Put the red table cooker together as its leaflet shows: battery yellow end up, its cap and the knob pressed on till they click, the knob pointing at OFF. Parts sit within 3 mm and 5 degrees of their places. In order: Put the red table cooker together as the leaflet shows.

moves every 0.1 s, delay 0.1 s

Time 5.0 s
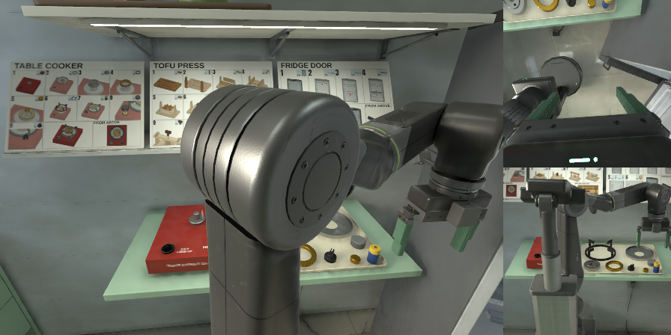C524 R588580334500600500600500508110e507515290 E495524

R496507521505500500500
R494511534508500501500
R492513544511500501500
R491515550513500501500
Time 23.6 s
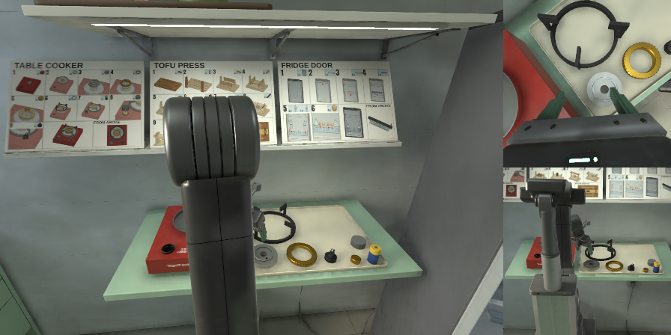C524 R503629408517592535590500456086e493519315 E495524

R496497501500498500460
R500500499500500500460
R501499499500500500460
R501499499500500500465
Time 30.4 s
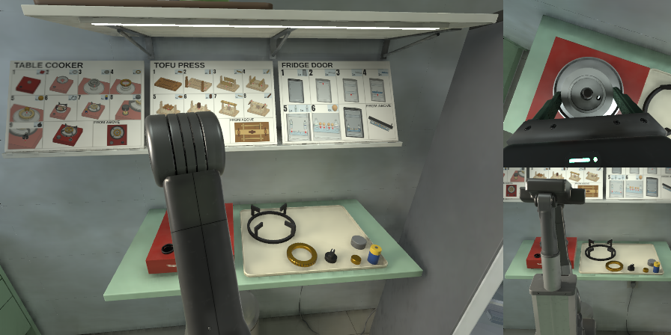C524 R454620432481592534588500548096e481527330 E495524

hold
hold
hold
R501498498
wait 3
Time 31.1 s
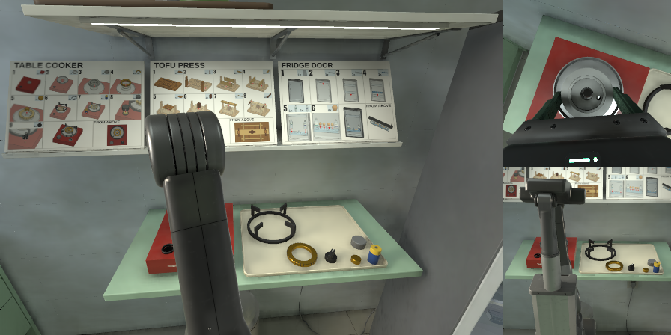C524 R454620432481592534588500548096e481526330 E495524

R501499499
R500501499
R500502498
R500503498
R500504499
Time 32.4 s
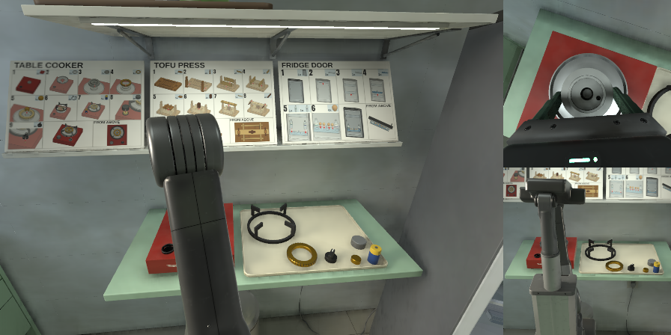C524 R454626432481592534587500549096e480528332 E495524

R501504499
R501504499
R501504499
R500504499
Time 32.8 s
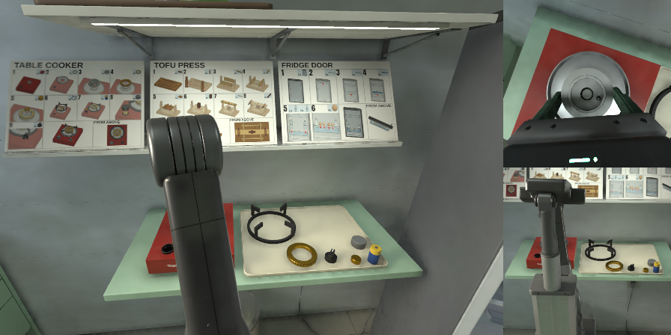C524 R454628432481592534587500549096e480528333 E495524

R500504499
R501503499
R501501498
R501500498
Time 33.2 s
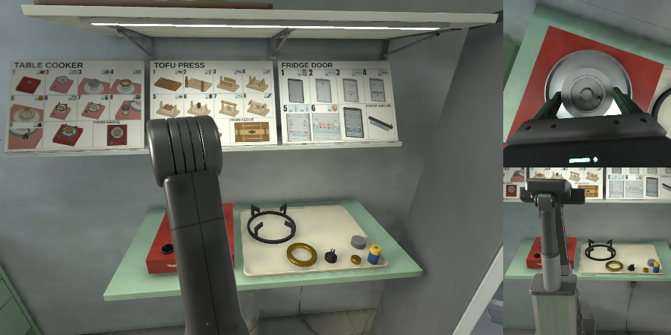C524 R454630432481592534587500549096e479529333 E495524

hold
hold
R500500499500500500511
hold
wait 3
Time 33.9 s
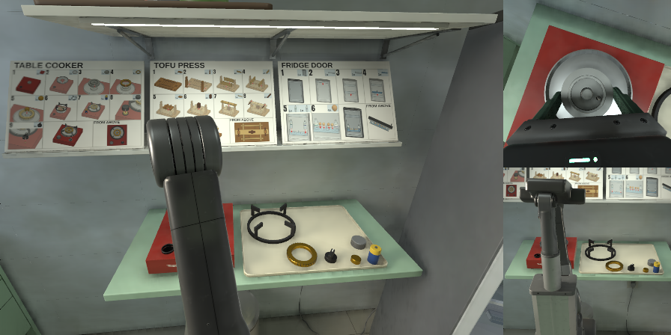C524 R454631432481592534587500549104e479529334 E495524

hold
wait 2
R501493499
R502485499
R509478497500501500500
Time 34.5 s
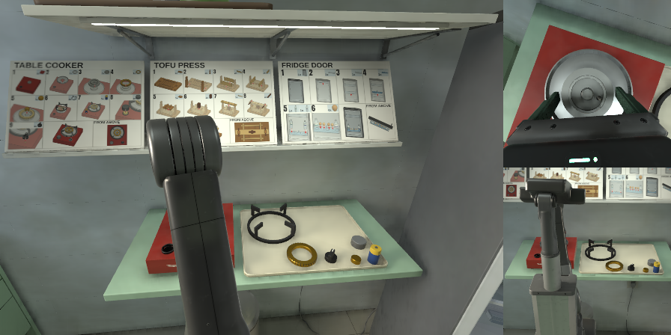C524 R454630432481592534587500549107e479529333 E495524

R519476494501502500503
R532480491501503500500
R542487488500504500500
R548497486499505500500
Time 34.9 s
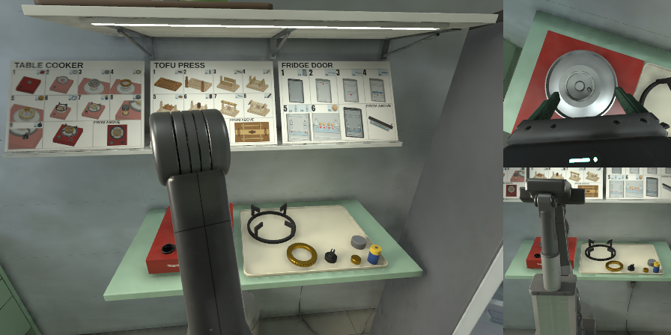C524 R462621430482592535588500547107e484525327 E495524

R550504486500506500500
R549509486500506500500
R549511486500506500500
R549512486500506500500
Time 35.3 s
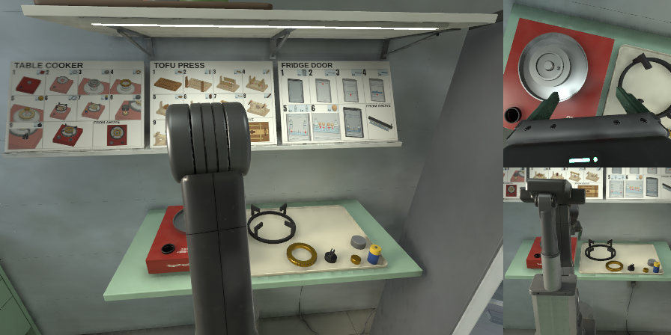C524 R482622424484592536592500539110e491522323 E495524

R548513485500506500500
R548514485500506499500
R548514486500506499500
R547514486500506499500
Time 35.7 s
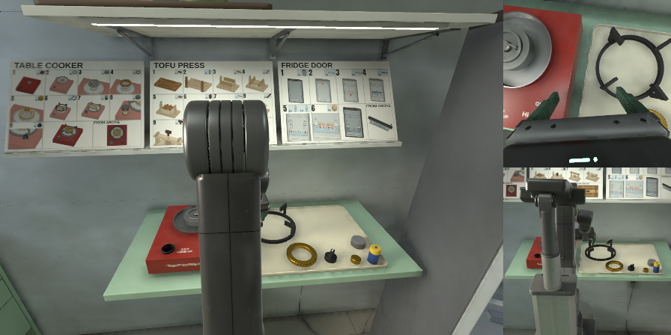C524 R503628418487592537595500531110e498521321 E495524

R547515486500506500500
R547515486500505500500
R548515486500505499500
R546515486500505499500
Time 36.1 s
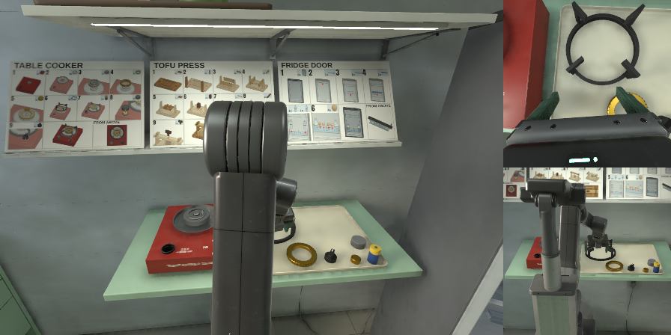C524 R523635412490592539597501523110e504522322 E495524

R544514487500504500500
R538512488
R530509490
R521506493500501499500
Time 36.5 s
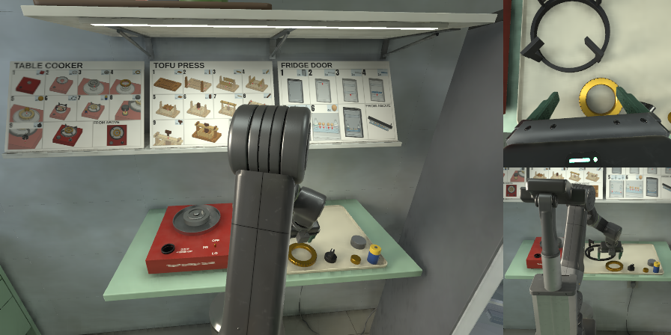C524 R542641407492592539598501518110e512523325 E495524

R513504495
R506502497
hold
hold
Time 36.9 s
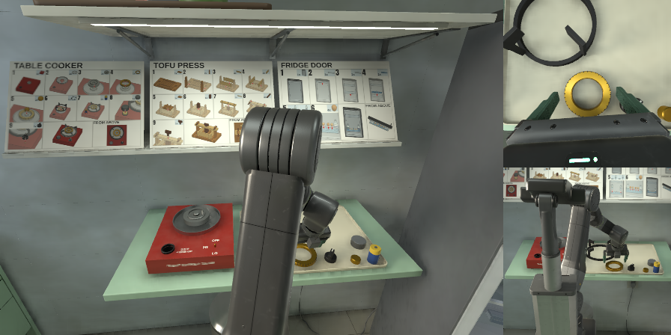C524 R548643405493592539598500517110e515524326 E495524

hold
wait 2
R498499500
hold
hold
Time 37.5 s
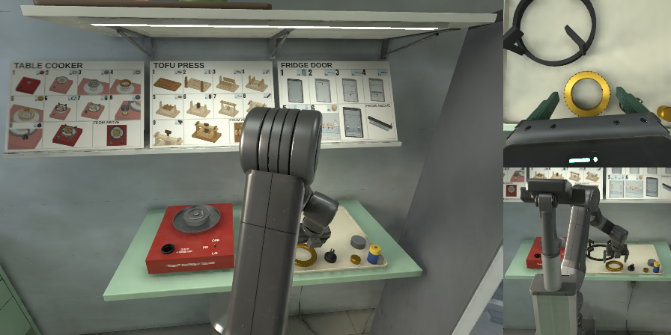C524 R548643405493592539598500517110e515524326 E495524

R499499499
hold
R499500499
R500505498
R500510498
R499513498
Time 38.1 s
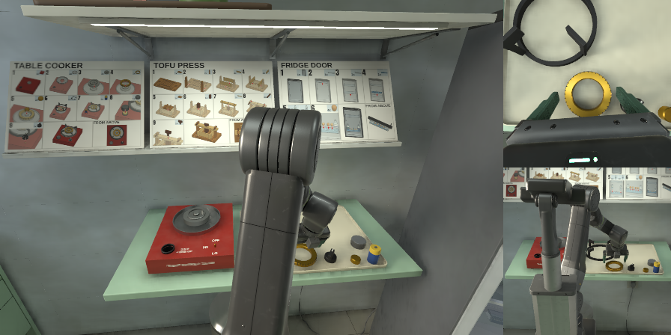C524 R548644405493592539598500517110e515525327 E495524

R499513499
R499510499
R500507499
hold
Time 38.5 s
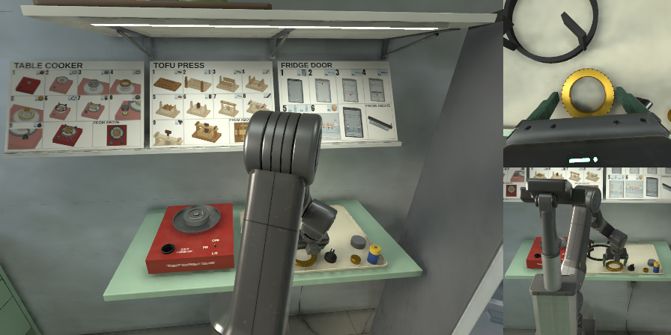C524 R548649405493592539598500517110e516526330 E495524

hold
R499499500500500500460
R499499500499500500460
R499499499500500500460
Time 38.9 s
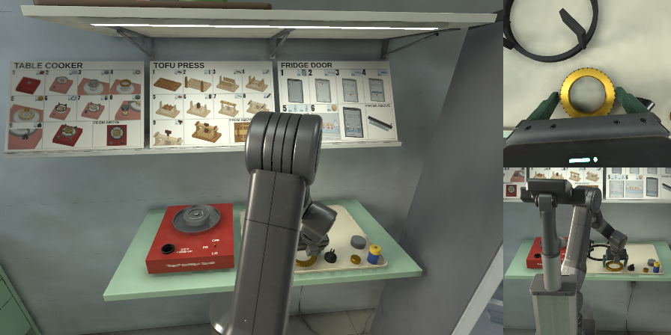C524 R548650405493592539599500517110e517527331 E495524

R499499499500500500500
R500500499500500500490
R500500499500500500490
R500499499500500500490
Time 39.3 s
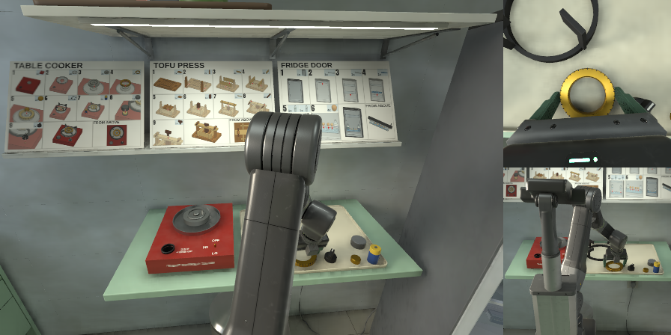C524 R548650405493592538598500517103e517527331 E495524

hold
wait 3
R498490500
R494480501
R483471504
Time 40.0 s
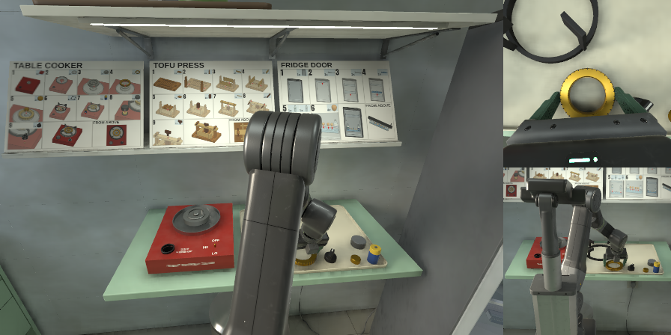C524 R548648405493592538599500517103e516526330 E495524

R470467507
R459468510
R453473512
R450478513
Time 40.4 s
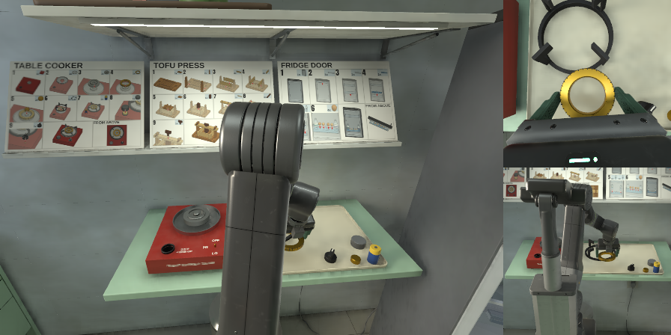C524 R534635409494592538599500517103e509522322 E495524

R449480514
R449482514
R449485514
R449486514
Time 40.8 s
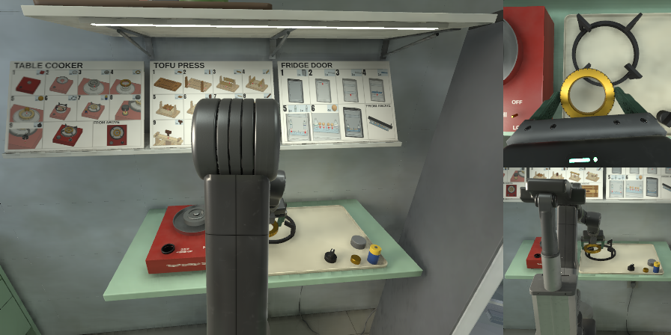C524 R513627415494592538599500517103e500520319 E495524

R448486514
R448486515501500501500
R448486515
R449487515
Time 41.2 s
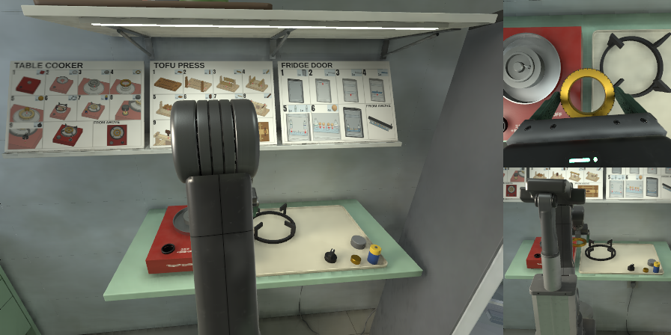C524 R490622422493592538599500517103e493521320 E495524

R449488515
R449493514
R450497513
R456503510
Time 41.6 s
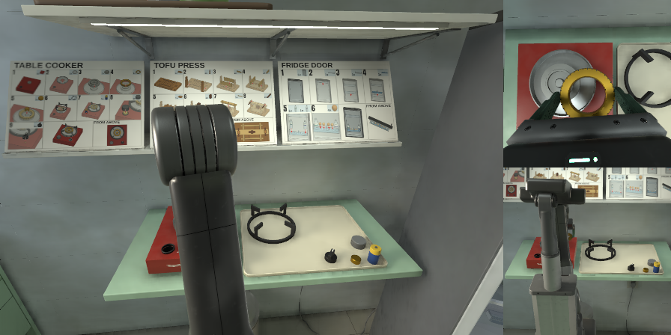C524 R468619429493592538599500517103e486523324 E495524

R464505508
R476505505
R486504502
R494501500
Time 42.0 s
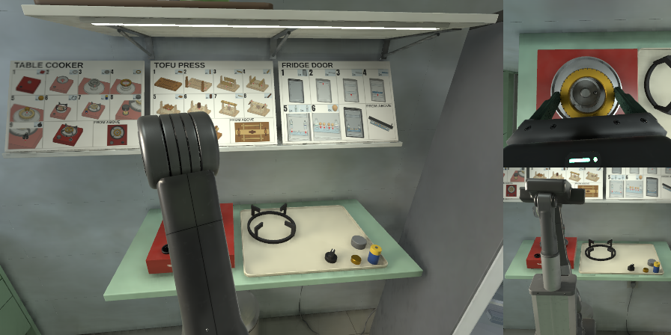C524 R455621432493592538599500517103e479527329 E495524

hold
hold
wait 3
R502499499
hold
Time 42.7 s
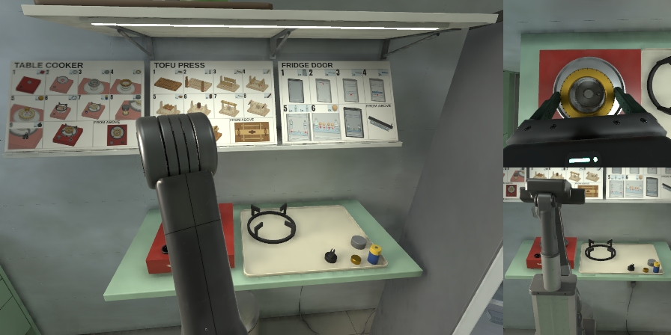C524 R453621433493592539599500517103e478527329 E495524

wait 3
R501500500
R501502500
R501503500
R500503499
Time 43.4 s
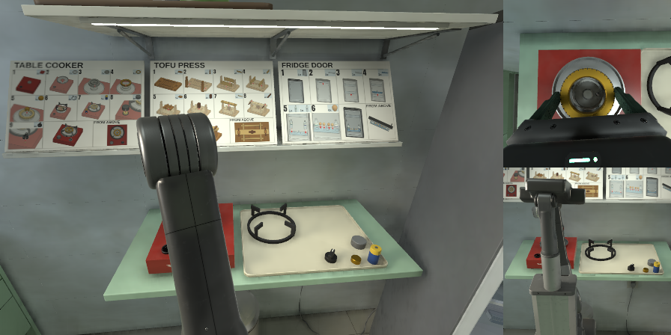C524 R454622433493592539599500517103e478527330 E495524

R500503499
R501503499
R501503499
R501503499
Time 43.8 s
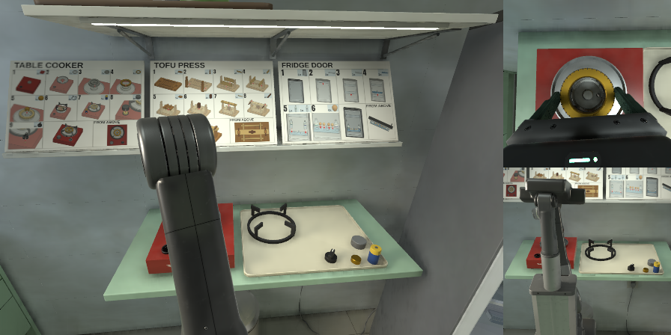C524 R454624433493592539599500517103e477528331 E495524

R501503498
R501502499
R500501499
R500500499
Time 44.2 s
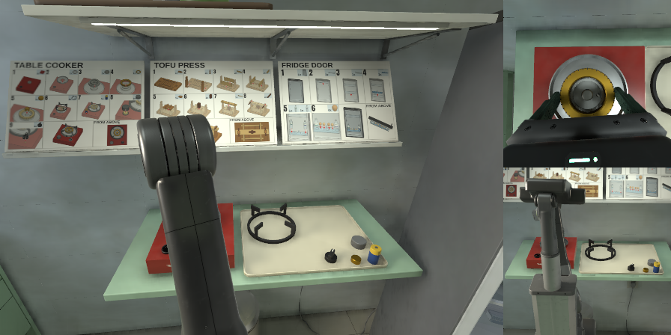C524 R454626433493592539599500517103e477528331 E495524

hold
R501499499500500500500
hold
hold
R501500499500500500510
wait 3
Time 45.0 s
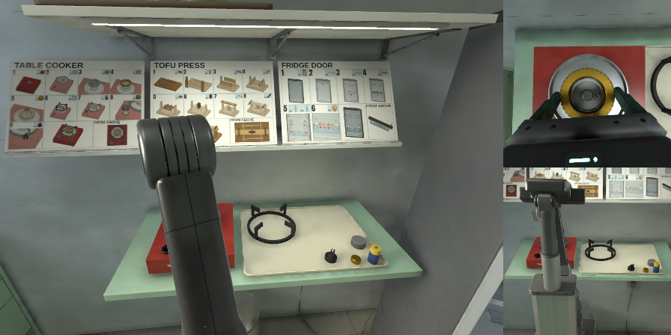C524 R454626433493592538599500517103e477528331 E495524

hold
hold
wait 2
R501491499
R503484499
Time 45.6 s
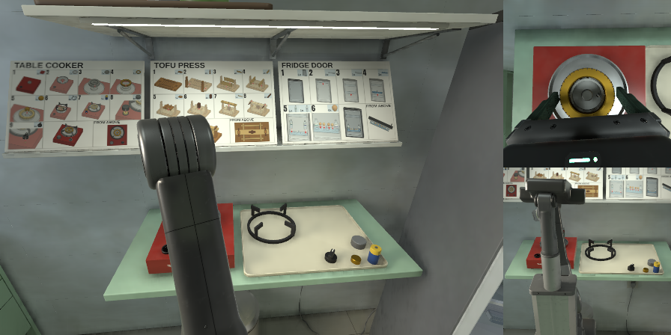C524 R454627433493592538599500517110e477528331 E495524

R513478496500501500500
R525477493500503500460
R538480489501504500460
R548487486501504500460
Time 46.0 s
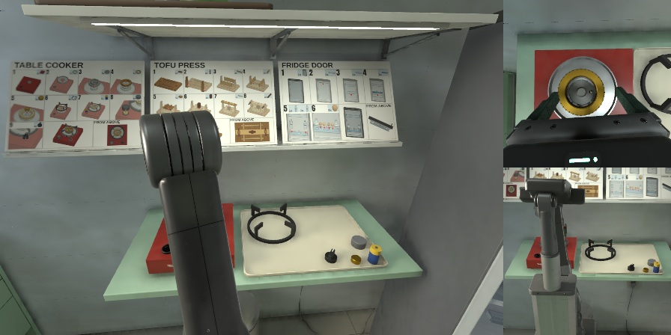C524 R459618432494592539599500515110e481525327 E495524

R553494486501505500500
R553499486500506500460
R553503485500506500460
R553506485501506500474
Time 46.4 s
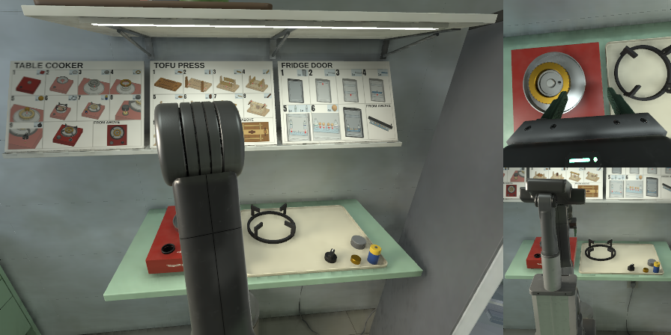C524 R480615426496592540600500508070e489521320 E495524

R552509485501507499500
R552512486501507499500
R552512486501506500500
R552512486501506500500
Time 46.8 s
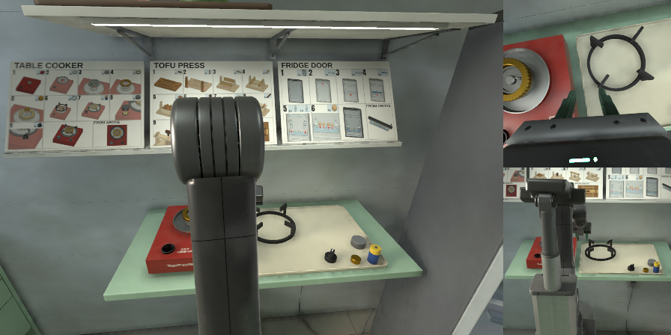C524 R503619420500591541600500499044e496519316 E495524

R551512485500507499500
R551512485500507499500
R552512485501507499500
R552512486501507499500
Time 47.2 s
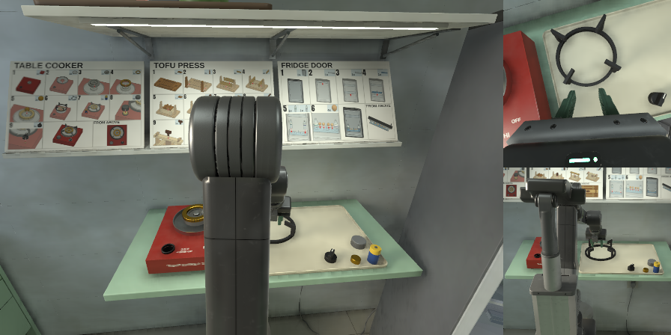C524 R525625414504591542599500489044e501519316 E495524

R552512486501507500500
R551511485501506500500
R552511485501506499500
R551512485500507499500
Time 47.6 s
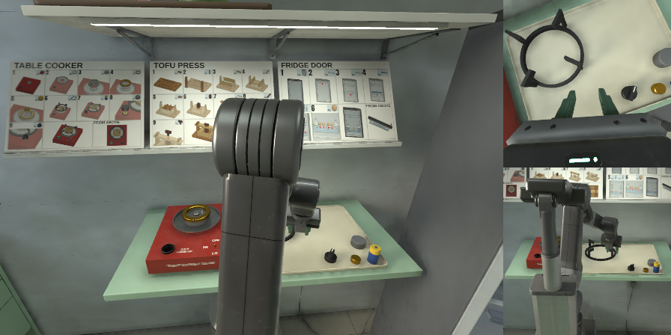C524 R547630408508590543598501480044e508520318 E495524

R551512486500507499500
R551512486501506499500
R551512486501506499500
R548513486501505499500
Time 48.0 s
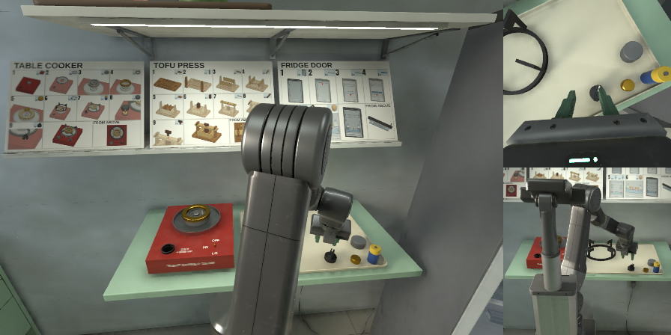C524 R570636402513589543596500471044e518523322 E495524

R542511488
R534509490500502500500
R523506493
R514504495
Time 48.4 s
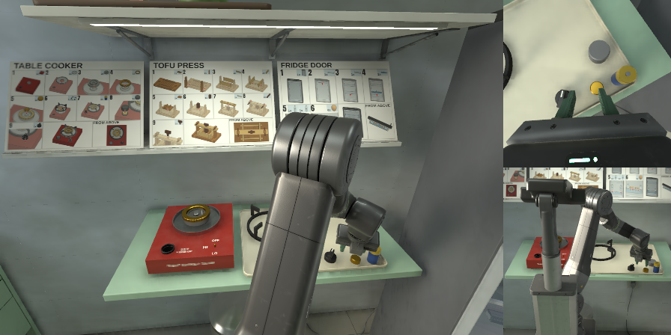C524 R588641397515589543594501466044e527527325 E495524

R506501497
hold
hold
hold
hold
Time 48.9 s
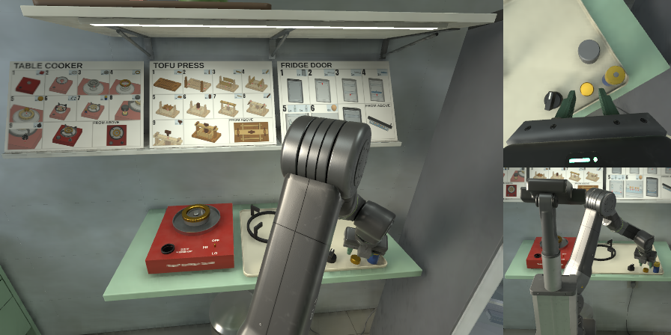C524 R592642396515589543594500465044e530528325 E495524

R498499500
hold
R498499499
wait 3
R500505502
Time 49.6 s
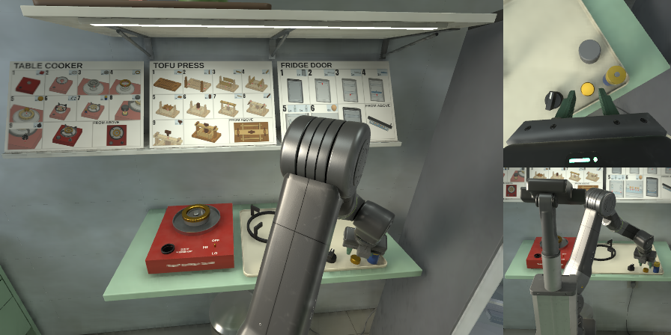C524 R592642396515589543594500465044e530528325 E495524

R501510505
R502513506
R502513506
R501510505
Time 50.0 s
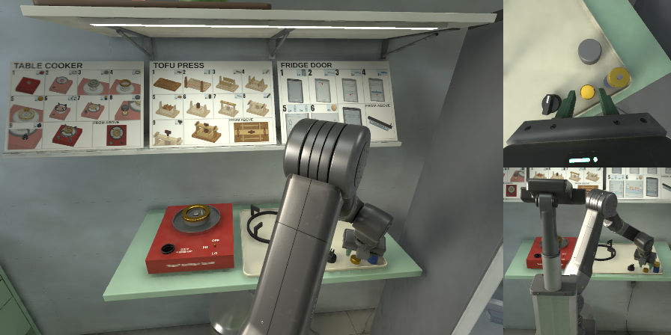C524 R592646397515589542594500465044e532530328 E495524

R500507503
hold
R499500500
R499499500500500499460
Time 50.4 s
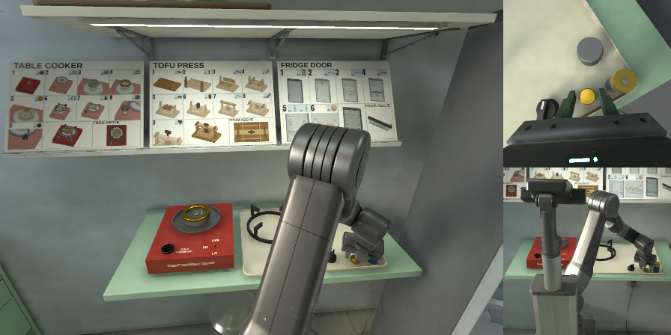C524 R593650399515589542594500465044e533532331 E495524

R499499499500500499460
R499499499500500500460
hold
R500499499500500500490
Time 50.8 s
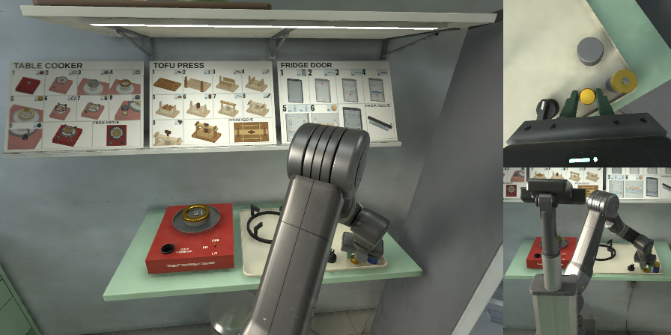C524 R593649399516589542594500465031e533532331 E495524

R499499499500500500490
R499499499500500500490
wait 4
R498490500
R494481501500499500500
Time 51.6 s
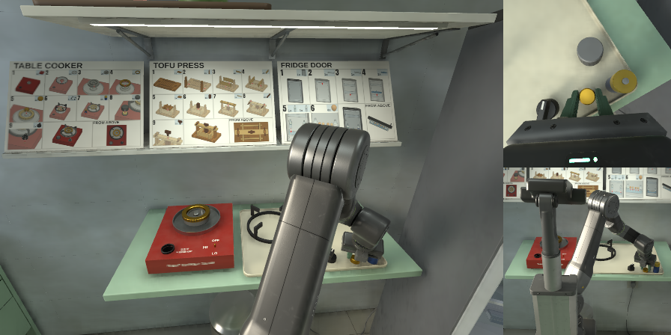C524 R593650399515589542594500466031e533532331 E495524

R482473503500496500500
R469470506500492500500
R458472509500490500500
R452477511501488500500
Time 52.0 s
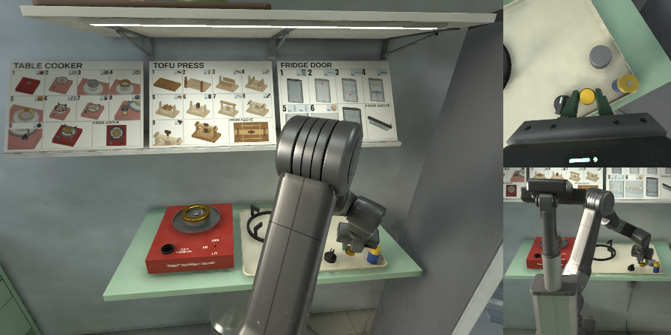C524 R586640401513589543596500471031e527527326 E495524

R449480511501488500500
R448482511500488500500
R448485512500487500500
R447487512500487501500
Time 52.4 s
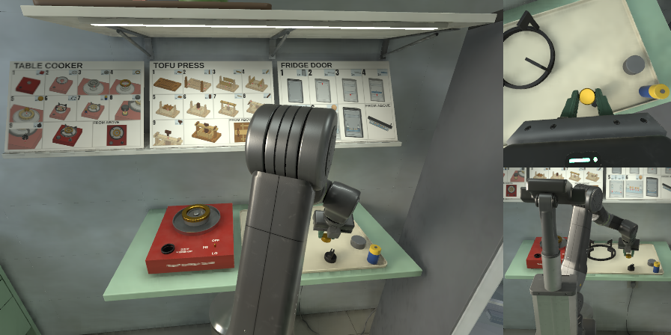C524 R565631406506589545599499488031e516522321 E495524

R447488512500487501500
R447489512500487500500
R447490512500488500500
R447491512500488501500
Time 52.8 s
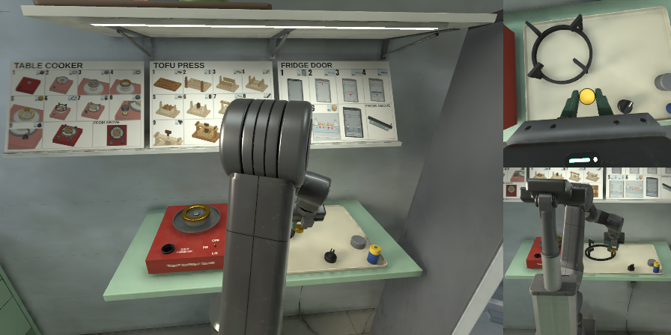C524 R543626412497589545600499507031e509520318 E495524

R447491513500487501500
R447490512501487500500
R447490512501487500500
R447489512500487501500
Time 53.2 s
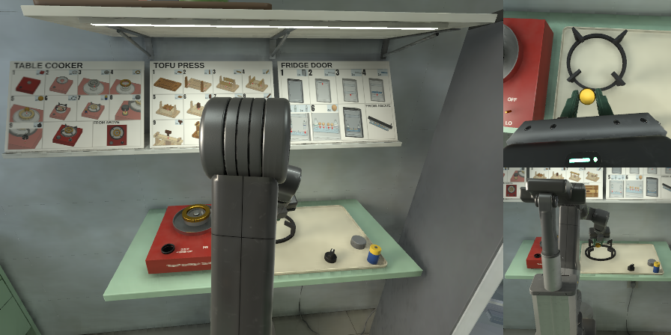C524 R520622418489589544597499525031e503520317 E495524

R447490512500488501500
R448490512500488501500
R448490511500487500500
R447491511500487500500
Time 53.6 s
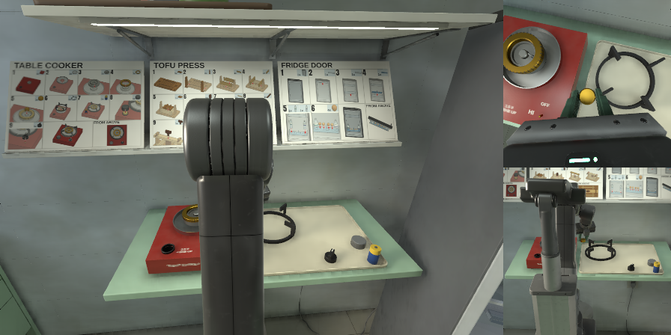C524 R497618423481589541590500543031e497520319 E495524

R447493511501487501500
R447494511500487501500
R448497511500487501500
R450501510500488500500
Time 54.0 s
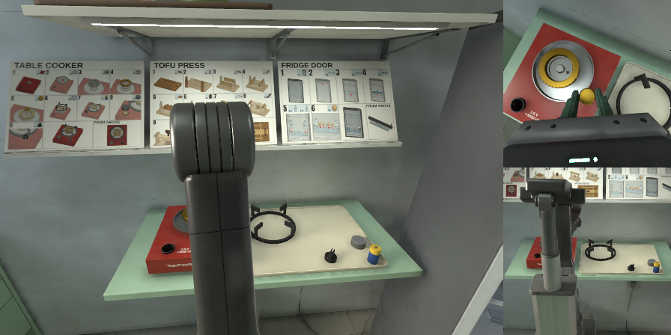C524 R474615429473589536580500559031e491522323 E495524

R458506508501491500500
R467509505501495501500
R478509503500497501500
R488507502
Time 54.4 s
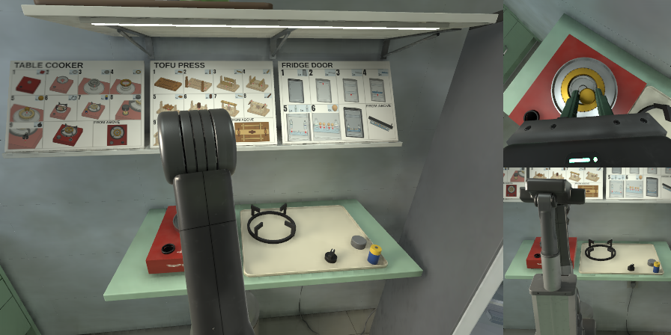C524 R456618432469589533572500570031e485526329 E495524

R495503501
R499500499
hold
hold
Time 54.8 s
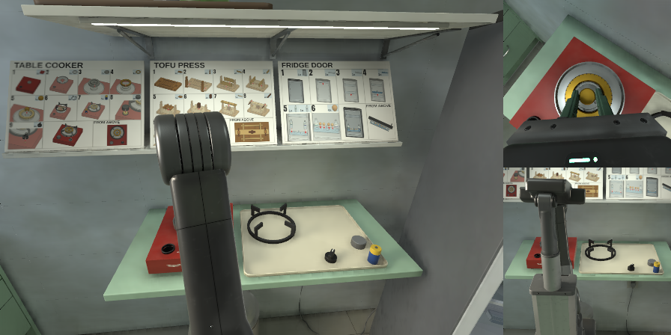C524 R452620433468589532571500571031e483527331 E495524

hold
hold
R501499499
R502499499
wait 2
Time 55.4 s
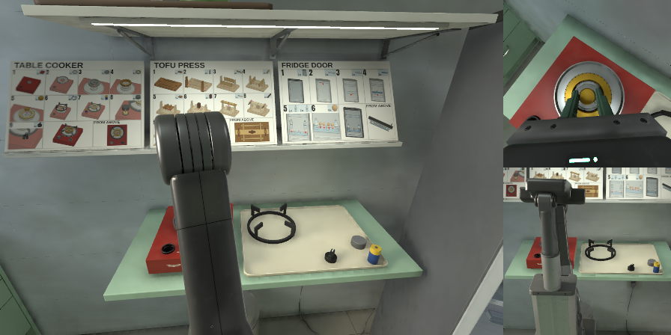C524 R453620433468589532571500571031e483527331 E495524

hold
R501500499
R501502498
R501503498
R500504499
R500504499
